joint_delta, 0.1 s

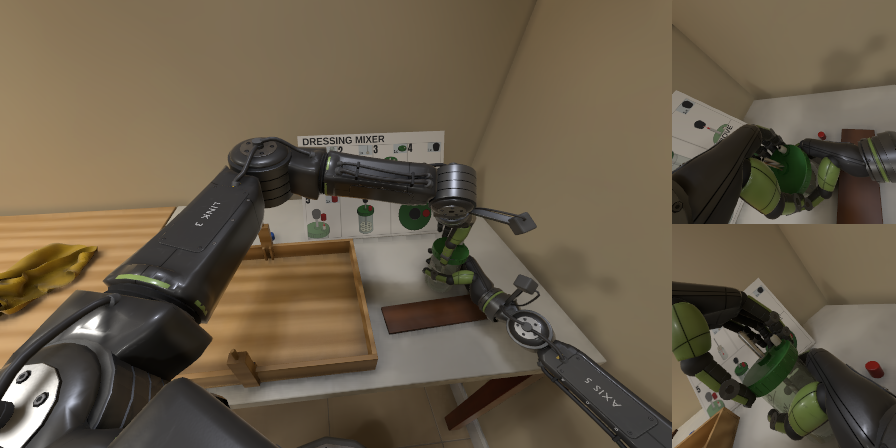R joints 48 35 -70 89 -74 3 -148, 553 18 57, 0 98 -21, 100 0 2, 37, tips 15 18 123, 21 80 127, 3 61 125, -13 71 121, -28 78 109. L joints 96 19 -95 90 64 -68 67, 552 -10 119, -4 -3 -100, -98 21 3, 68, tips 17 -8 124, 21 -91 125, 3 -90 125, -13 -85 122, -28 -87 109. Torso joints 346. Base. Head 28 41. Camera 97 39 523, 67 36 -65, 47 -88 0

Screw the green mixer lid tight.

R510504486499503500511485t501523496i500498500m502482491r500497500l501494500 L481548515484605628206485t500464493i499521499m501511499r500505500 B500500500 E499500
